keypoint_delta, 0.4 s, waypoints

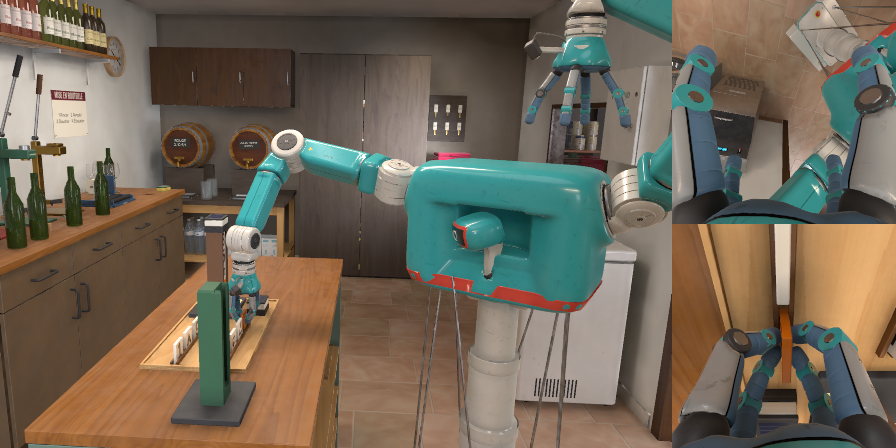R -230 539 1357, 0 100 1, -66 -1 75, 12, tips 0 -11 123, 14 0 124, 0 14 124, -11 0 124. L 393 4 909, 0 100 0, -82 0 57, 126, tips 0 73 123, 73 0 123, 0 -73 123, -73 0 123. Base. Camera 574, 0 20 98, 100 -2 0

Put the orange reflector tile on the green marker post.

R500450492493500508509500491t500517491i478500487m500478488r519500487 L500500500 B500500500
